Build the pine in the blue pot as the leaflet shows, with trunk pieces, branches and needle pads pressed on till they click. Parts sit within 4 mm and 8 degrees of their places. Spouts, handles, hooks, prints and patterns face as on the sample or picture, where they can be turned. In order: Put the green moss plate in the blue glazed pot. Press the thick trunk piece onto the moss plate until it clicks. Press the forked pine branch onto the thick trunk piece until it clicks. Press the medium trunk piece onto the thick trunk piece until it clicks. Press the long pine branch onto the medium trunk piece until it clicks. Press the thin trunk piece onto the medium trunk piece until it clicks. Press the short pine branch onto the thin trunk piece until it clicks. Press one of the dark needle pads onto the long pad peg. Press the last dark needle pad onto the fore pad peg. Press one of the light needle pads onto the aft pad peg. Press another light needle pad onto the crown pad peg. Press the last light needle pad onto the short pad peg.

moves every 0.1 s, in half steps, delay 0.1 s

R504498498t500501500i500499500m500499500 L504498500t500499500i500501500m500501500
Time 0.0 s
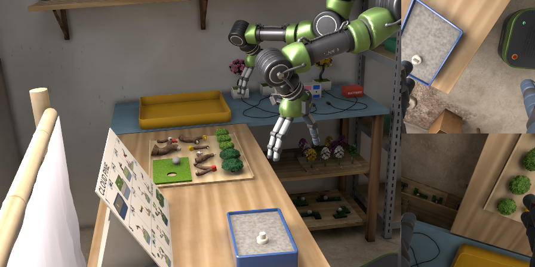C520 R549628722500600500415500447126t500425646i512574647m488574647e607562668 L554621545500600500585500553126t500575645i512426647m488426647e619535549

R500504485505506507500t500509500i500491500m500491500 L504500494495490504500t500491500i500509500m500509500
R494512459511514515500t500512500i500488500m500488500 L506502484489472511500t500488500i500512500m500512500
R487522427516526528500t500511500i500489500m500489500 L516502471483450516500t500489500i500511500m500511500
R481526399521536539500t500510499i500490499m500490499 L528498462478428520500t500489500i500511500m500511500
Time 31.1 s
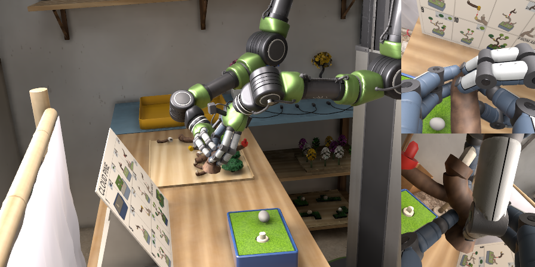C520 R503623545520510402435427479025t500480645i512522647m488522647e549573638 L501623543449585488472497596017t500516644i512483646m488480646e618581555

R502498504t500494500i500505499m500505499 L503498501
R501496513i500505500m500503500
R499494524t500496501i500503500 Lt500464476
R495494545i500501500
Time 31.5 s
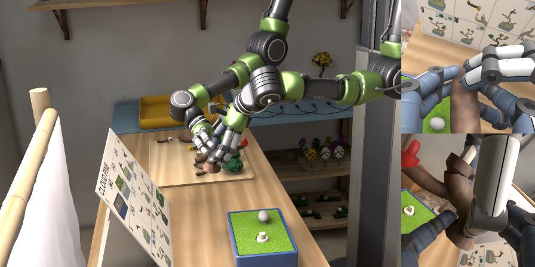C520 R503623546520510402435427479035t500474645i512527646m488526647e550574639 L501623543449585488471497596017t500516644i512483646m488480646e618581555

R493496566 L504500500500498500500
R495506591 L516512496498482496500
R498516609 L530526489496462491500t500468481i500527487m500530486
R506528621 L545546479492440486500t500472485i500524489m500526488
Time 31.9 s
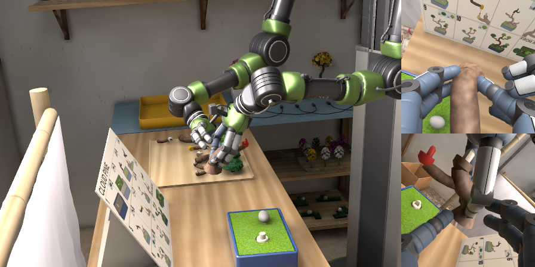C520 R501624562519510402435427479037t500473646i512527646m488526647e553576645 L504626541454587480459499591017t500516644i512482646m488480646e621581556

R511536623i500499500 L555560470490424482500
R514538611 L557572461490416481500
R512532590 L556578453488412481500t500468482i500527487m500529487
R508520555 L552582448489416483500t500465479i500530485m500532485
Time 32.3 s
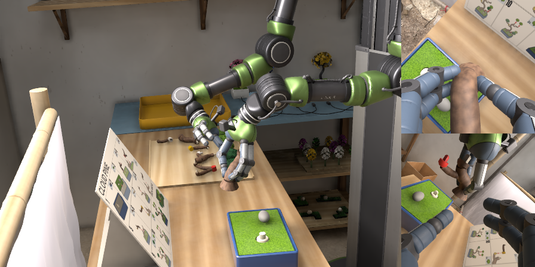C520 R503630579519510402435427480037t500473646i512527646m488526647e557578651 L513637535477589460425510566017t500516644i512482646m488480646e625581557

R505510526500500500500 L545582446488420488500t500464477i500531484m500533483
L539574453492432490500
L532562463492446492500
L521538478494466496500t500466479i500529485m500532484
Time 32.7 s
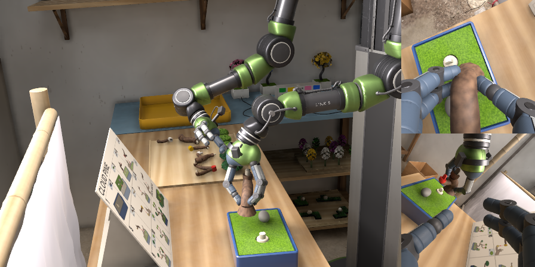C520 R503631583519510402435427480036t500473646i512526646m488526647e558578652 L521652526504587451405519526017t500516644i512483646m488480646e621581557

Lt500470484i500525488m500528487
Lt500474487i500523490m500525489
hold
hold
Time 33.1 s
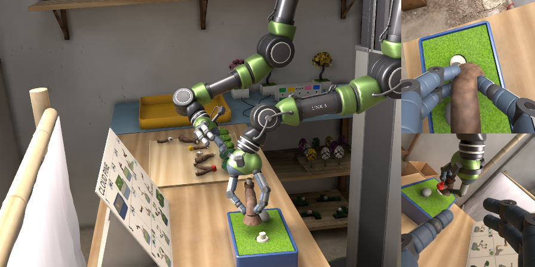C520 R503631583519510402435427480036t500473646i512526646m488526647e558578652 L522653525506586450404520522018t500516644i512483646m488480646e619581557

L512500482501498497500
L524504464
L531508454503498497500
L530510457503498497500
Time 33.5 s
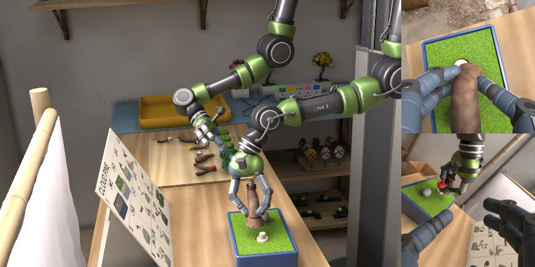C520 R503631583519510402434427480036t500473646i512526646m488526647e558578652 L525654521508586450404521521018t500516644i512483646m488480646e620581557

L521514472
L513518486
L507522495
L502524499
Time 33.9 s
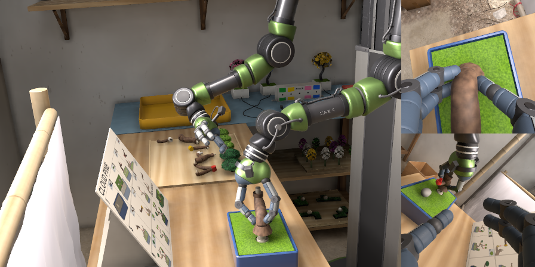C520 R503631583519510402435427480036t500473646i512526646m488526647e558578652 L527657517509587451405522521018t500516644i512483646m488480646e621581556

L501524502
L503520501
L503512501
hold
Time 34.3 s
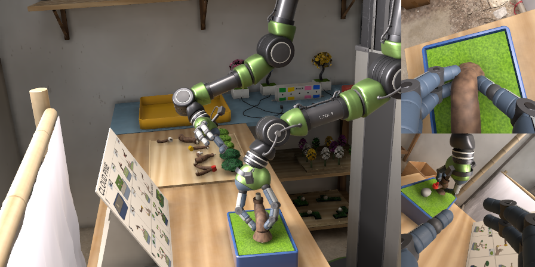C520 R503631583519510402435427480036t500473646i512526646m488526647e558578652 L527660517509587451405522521018t500516644i512482646m488480646e620581556

Lt500472486i500524489m500527488
Lt500469483i500527487m500530486
Lt500465480i500530485m500532484
L503504501t500464478i500532483m500534483
L506512500
L511522500
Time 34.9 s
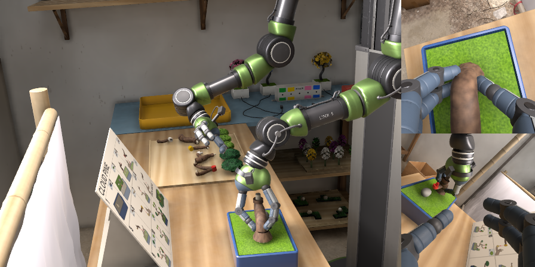C520 R503631583519510402435427480036t500473646i512526646m488526647e558578652 L527660517509587451405522521017t500516644i512483646m488480646e620581556

L514530498
L516538497t500463476i500530485m500532485
L519540499
L519544499
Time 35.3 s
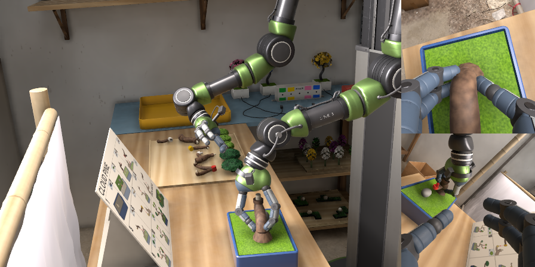C520 R503631583519510402435427480036t500473646i512526646m488526647e558578652 L527661517508586450404521521017t500515643i512481646m488479646e619581556

L521544498503500497500
L521542498
L519532499
L515520500
L511512500
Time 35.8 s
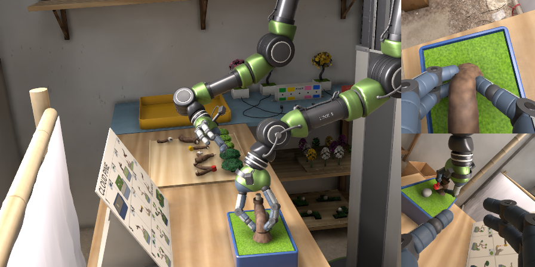C520 R503631583519510402435427480036t500473646i512526646m488526647e558578652 L527661517508586449404521521017t500514643i512481646m488479646e619581556

L507504501
L507502501
hold
hold
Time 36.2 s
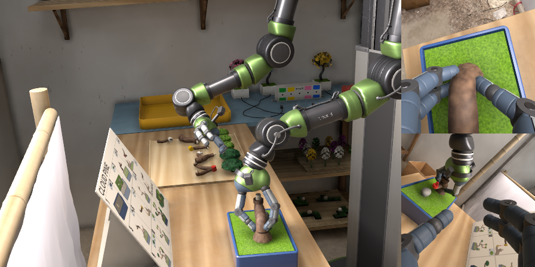C520 R503631583519510402434427479036t500473646i512526646m488526647e558578652 L527661517509586451405522521017t500514643i512481646m488479646e619581556

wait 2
L507498501
L505494502
hold
L504492500
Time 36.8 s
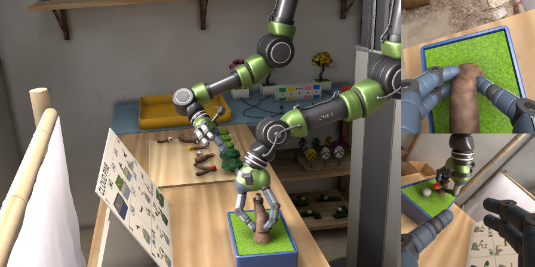C520 R503631583519510402434427480036t500473646i512526646m488526647e558578652 L527661517509587451405522521017t500515644i512482646m488480646e620581556

hold
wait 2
L503494501t500480490i500516494m500517494
Lt500499500i500501500m500501500
L503496501t500501500i500499500m500499500
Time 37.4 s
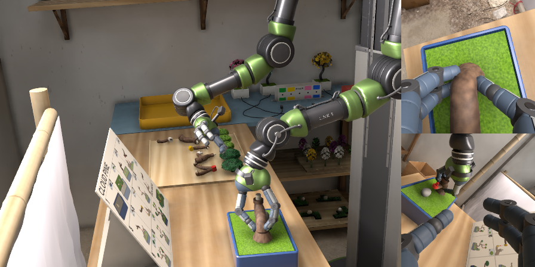C520 R503631583519510402434427480036t500473646i512526646m488526647e558578652 L527660517509587451405522521019t500517644i512482646m488480647e620581556

L503496501t500502500i500497500m500497500
Lt500502499i500496499m500496499
R499502503t500505500i500496500m500495500 L501496502t500506500i500494500m500495500
R492514516512500503500 L500490506t500507500m500495500
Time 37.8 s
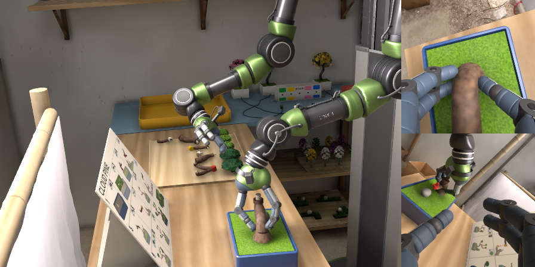C520 R503631583519510402435427480035t500474646i512526646m488525647e558578652 L527660517509587451405522521027t500521644i512478646m488476646e620581556

R482528536525498507500i500496500 L500478511t500507501m500498500
R475544560542498513500t500506498i500496499m500495499 L501462517501500502500t500504501
R472556579554496514500t500501500i500498500m500499500 L501448517m500501500
R473562591563498515500t500499500 L505436502506496504500
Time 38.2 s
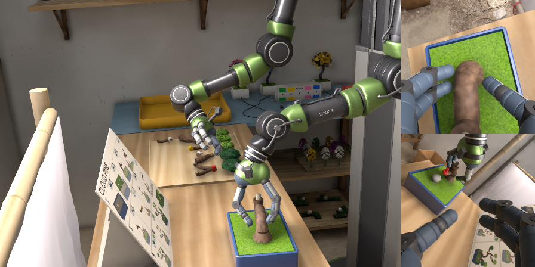C520 R499638591519530407439429464024t500480645i512521646m488520646e557578653 L527655519509587451405521521036t500527645i512475646m488473646e622581557

R475564600567498515500 L511428480510492509500
R480562606569500514500m500501500 L521424446516488513500
R485558608569502514500 L529424418520486517500
R491554612571504514500 L533422397524484520500
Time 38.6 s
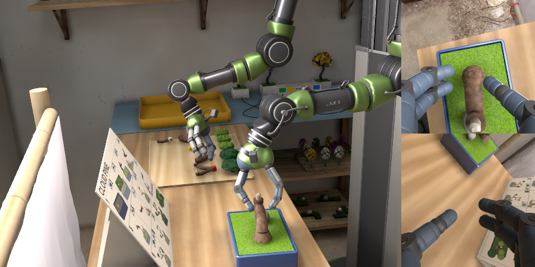C520 R495650609516565426445444439027t500478645i512521646m488521647e558578654 L529642513505591459402513517036t500527645i512475646m488474646e626581557

R494550613571504514500 L535422388526484521500
R497546616570506512500 L538424384526482521500
R499542616570506512500 L538424384526482520500
R499538616568508512500 L537426387524482520500
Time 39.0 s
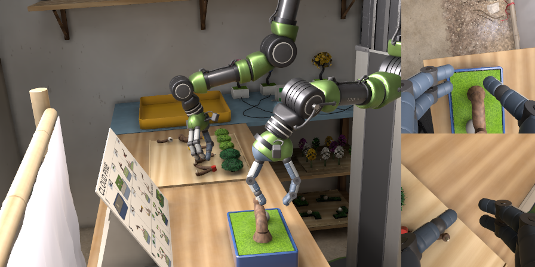C520 R494659630508590458445468422027t500478645i512521646m488521647e561579654 L535629493497597474400499508036t500527645i512475646m488474646e625581556

R499532611566506513500 L535428392523484519500
R497526597557506513500 L530438407520486517500
R500518578548504510500 L525448425517488515500
R501512549529504507500 L517468452
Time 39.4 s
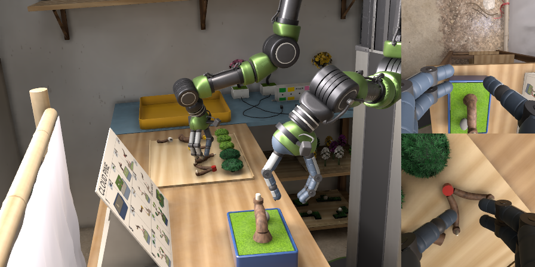C520 R493664649500600493444495417027t500478645i512521646m488521647e563579654 L540618476487598487401486497036t500527645i512475646m488474646e620581549

R502504525515502505500
hold
hold
hold
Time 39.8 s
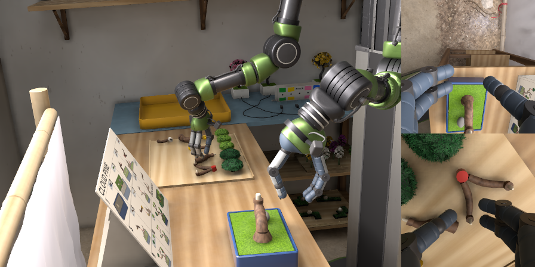C520 R493665651499600497443497418027t500478645i512521646m488521647e563579654 L541617474486598488401486497036t500527645i512475646m488474646e619580548

hold
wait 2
L502498504
hold
hold
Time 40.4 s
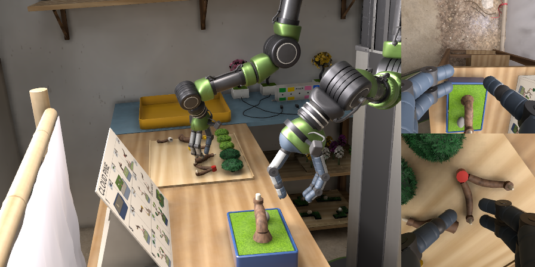C520 R493665651499600497443497418027t500478645i512521646m488521647e563579654 L541617474486598488401486496036t500527645i512475646m488474646e619580548

hold
hold
R500512500
R498526501
R496538502
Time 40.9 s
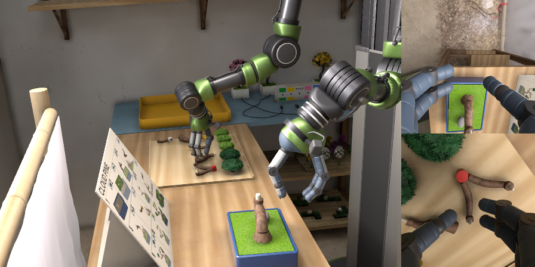C520 R492667651499600497443497418027t500478645i512521646m488521647e562579654 L541617474486598488401486497036t500527645i512475646m488474646e619580548

R496544502502500499500
R496542502
R500538500t500504500i500497500m500496500
R500530500t500505500i500496500m500495500
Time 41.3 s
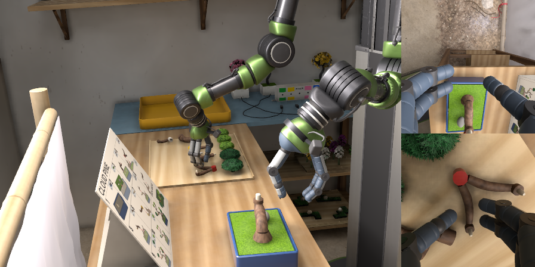C520 R492674651499600498443498418026t500478645i512521646m488521647e558578653 L541617474486598488401486497036t500527645i512475646m488474646e619580548

R502524499t500505500i500496500m500495500
Rt500505500i500496500m500495500
R500506500t500505500i500496500m500495500
Rt500505500i500496500m500495500
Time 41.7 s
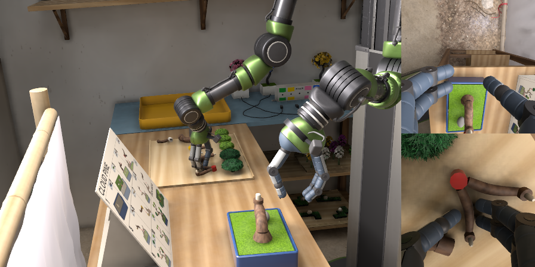C520 R492677651499600498443498418015t500484645i512516646m488515647e555578653 L541617474486598488401486497036t500527645i512475646m488474646e619580548

Rt500505500i500496500m500495500
Rt500505500i500496500m500495500 L500500500
Rt500505500i500496500m500495500
Rt500499500i500495500m500499500
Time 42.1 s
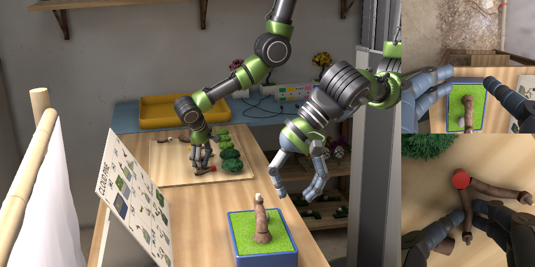C520 R492677651499600499443498418008t500487646i512512647m488511647e555577653 L541617474486598488401486497036t500527645i512475646m488474646e619580548

R502502499t500504498i500498499m500496498
R502494499t500512495i500493497m500491496
R503482501t500519491i500489494m500486493
R501462502t500519490i500487494m500485493
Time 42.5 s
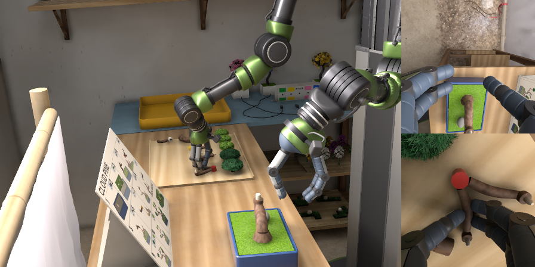C520 R492676651499600498443498418004t500489645i512511646m488510647e556578653 L541617474486598488401486497036t500527645i512475646m488474646e619580548

R503444501t500518491i500487494m500484493
R503436501t500517492
R503438501
R501456502
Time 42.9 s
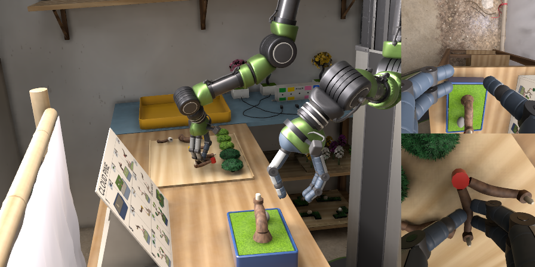C520 R492666651499600498443498418003t500490644i512511646m488509647e561579654 L541617474486598488401486497036t500527645i512475646m488474646e619580548

hold
hold
hold
hold
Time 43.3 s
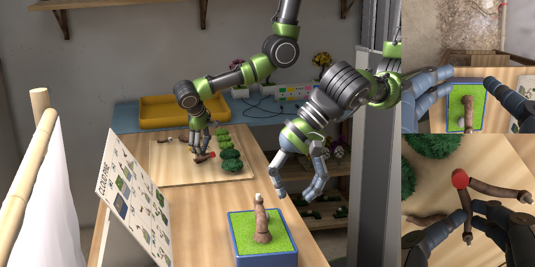C520 R491664651499600498443498418003t500490644i512511646m488509647e562579654 L541617474486598488401486497036t500527645i512475646m488474646e619580548

R511494474498510510500
R520488444494524522500
R532480406490540533500
R537474382488552538500
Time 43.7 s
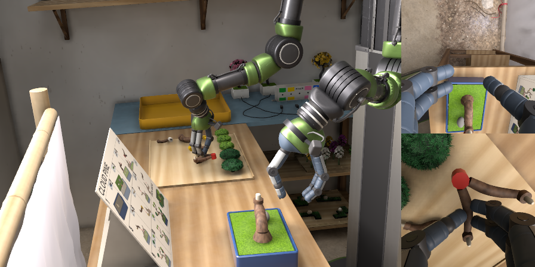C520 R494662643489599496435490425003t500490644i512511646m488509647e568580654 L541617474487598488401486497036t500527645i512475646m488474646e619580548

R544472367486562539500
R547470359484568533500
R548470356483572527500
R548468356482572519500
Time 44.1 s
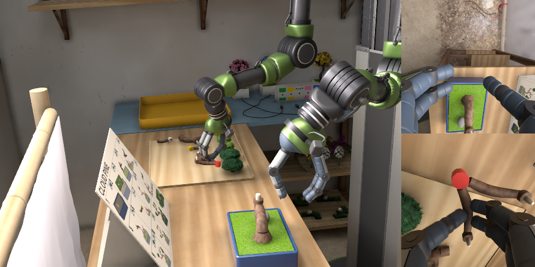C520 R501657620467594498416469455003t500490644i512511646m488509647e577581656 L541617474486598488401486496036t500527645i512475646m488474646e619580548

R548468356484572509500
R550468355486570502500
R550466355487570495500
R552466356490568487500
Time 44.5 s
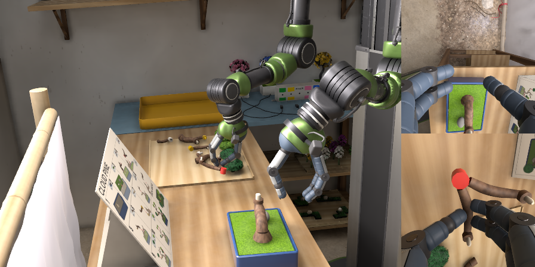C520 R510651592464593507407464501003t500490644i512511646m488509647e574581651 L541617474486598488401486497036t500527645i512475646m488474646e619580548

R552466356492564482500
R552466356497560477500
R552466361500556474500
R550466366502550473500
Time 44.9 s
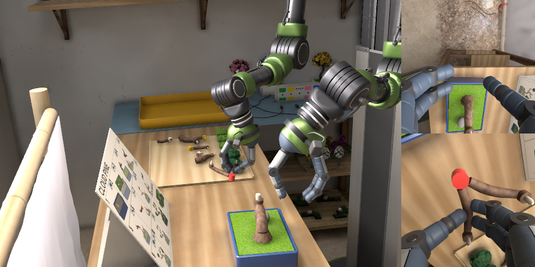C520 R518647571478596515408474531003t500490644i512511646m488509647e565578637 L541617474486598488401486497036t500527645i512475646m488474646e619580548

R544470384504542474500
R537476406504534479500
R523484442
R513492475500510494500
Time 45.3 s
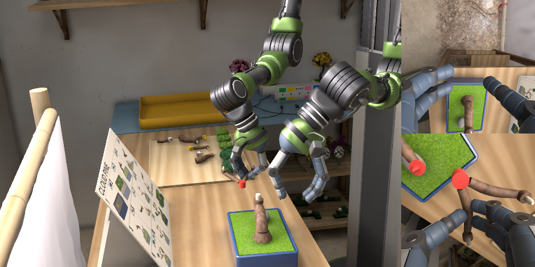C520 R525643554494598521414484549003t500490644i512511646m488509647e559572623 L541617474486598488401486496036t500527645i512475646m488474646e619580548

R505496496
hold
Rt500516493i500486494m500484492
hold
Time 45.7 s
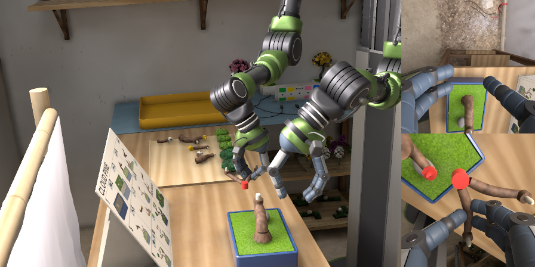C520 R525642553496598521415486550003t500489645i512510646m488509647e559571623 L541617474486598488401486497036t500527645i512475646m488474646e619580548

hold
hold
R499500503
hold
hold
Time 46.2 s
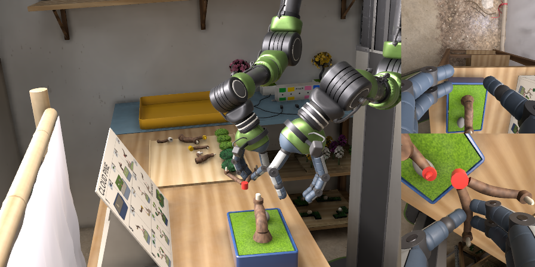C520 R525642553496598521415486550003t500489645i512510646m488509646e558571623 L541617474486598488401486496036t500527645i512475646m488474646e619580548

hold
R517500493
R534502483499500498500
R545504477
R542508480
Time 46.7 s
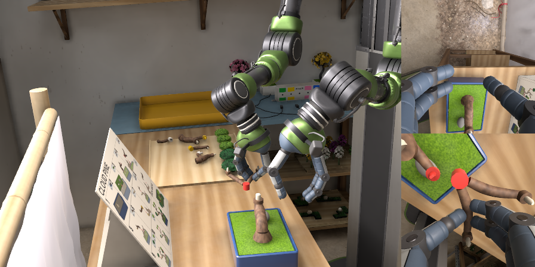C520 R529643551496598521415486550003t500489645i512510646m488509646e560571622 L541617474486598488401486497036t500527645i512475646m488474646e619580548

R529512486
R517516495
R506518500
R503520501497500499500
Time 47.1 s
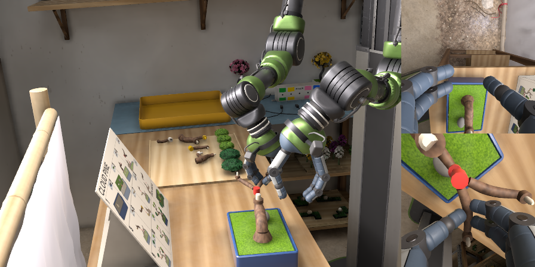C520 R533645548496598521415486550003t500489645i512510646m488509646e560571620 L541617474486598488401486496036t500527645i512475646m488474646e619580548

R501520502
R502516504
R502510504
R502504504
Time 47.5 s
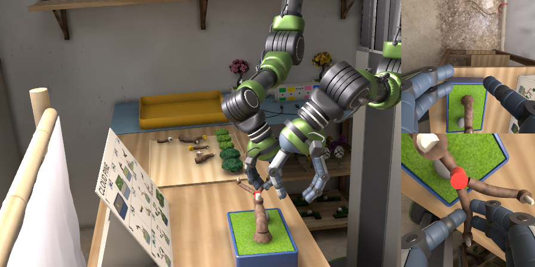C520 R533649548497598520415487550003t500489645i512510646m488509646e560571620 L541617474486598488401486497036t500527645i512475646m488474646e619580548

hold
hold
hold
hold
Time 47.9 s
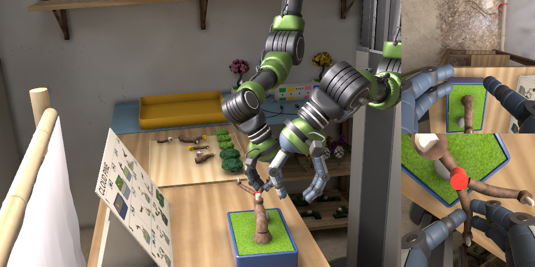C520 R533649548497598520415487550003t500489645i512510646m488509646e560571620 L541617474486598488401486497036t500527645i512475646m488474646e619580548

R501500502t500513495i500490496m500488495
R501502502t500504499i500497499m500496499
Rt500499500i500501500m500501500
Rt500498500i500502500m500502500
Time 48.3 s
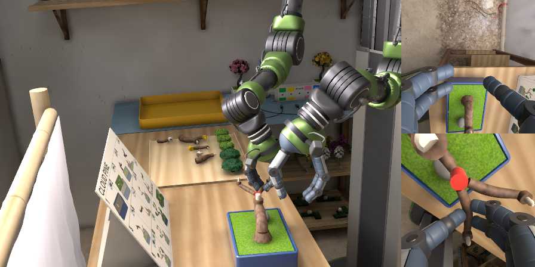C520 R533649548497598520415487550006t500488645i512511646m488510647e560571620 L541617474486598488401486497036t500527645i512475646m488474646e619580548

Rt500497500i500503500m500503500
R501498502t500496500i500504500m500504500
R500488500t500494500i500506500m500507500
R502474499t500496500
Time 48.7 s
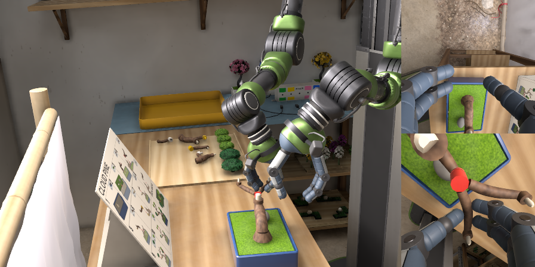C520 R533649548497598520415487550012t500485645i512514646m488513647e560571620 L541617474486598488401486496036t500527645i512475646m488474646e619580548

R502458495500502500500
R503448488498508501500t500499500
R502450480494524500500
R499462472489540500500
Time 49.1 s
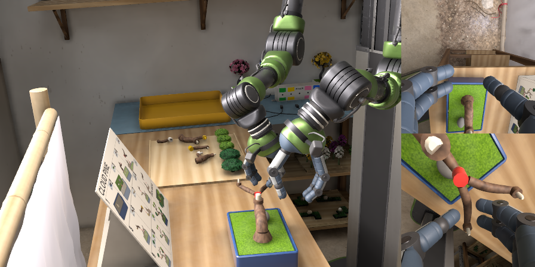C520 R533642547497598519416487553020t500481645i512518646m488518647e561571621 L541617474486598488401486497036t500527645i512475646m488474646e619580548

R497482467485562500500
R497500462480576500500
R499510466480576500500
R498512470483564501500
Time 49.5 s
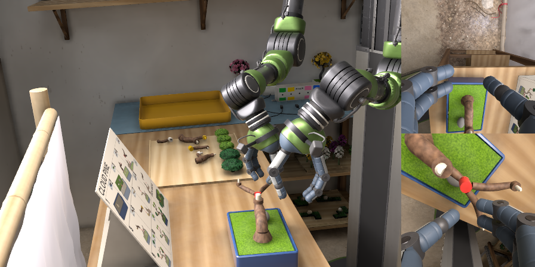C520 R533640540503599511441493580020t500481645i512518646m488518647e563573625 L541617474486598488401486496036t500527645i512475646m488474646e619580548

R499508483487540501500
R501504491492520501500
hold
hold
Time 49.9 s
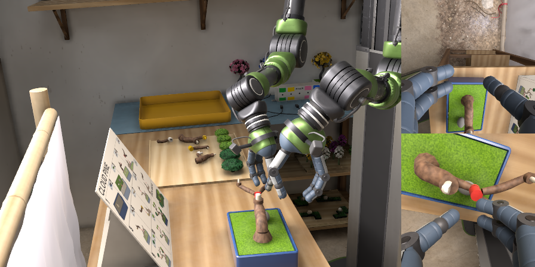C520 R533641537504600503461499592020t500481645i512518646m488518647e564574627 L541617474486598488401486497036t500527645i512475646m488474646e619580548

hold
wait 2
R502498506
hold
hold
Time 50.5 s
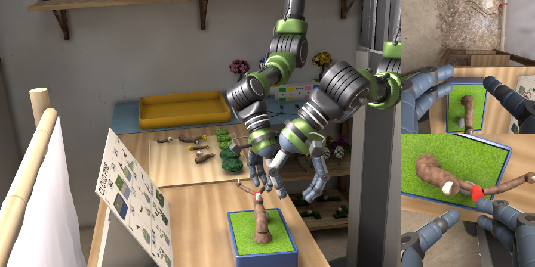C520 R533641537504600503461499592020t500481645i512518646m488518647e564575627 L541617474486598488401486497036t500527645i512475646m488474646e619580548

hold
R501510502
R501522502
R502530504
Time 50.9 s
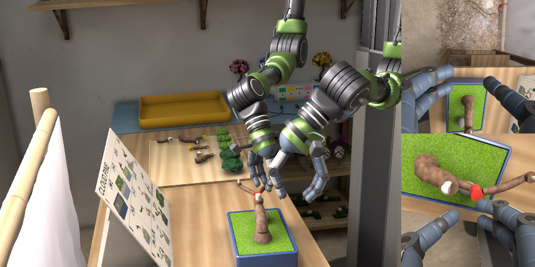C520 R533643537504600503461499592020t500481645i512518646m488518647e564574627 L541617474486598488401486497036t500527645i512475646m488474646e619580548

R502530504
R503532507
R504532509500500500500i500500501
R505540513i500501502
